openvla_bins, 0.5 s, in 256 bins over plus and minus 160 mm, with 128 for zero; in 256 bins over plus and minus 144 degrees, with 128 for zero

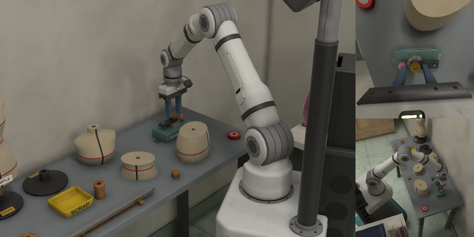R -16 -25 2019, 3 90 44, -67 34 -65, 42. Base. Camera 984, -2 -89 -45

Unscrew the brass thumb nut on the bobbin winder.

127 128 128 129 171 149 97 128 128 128
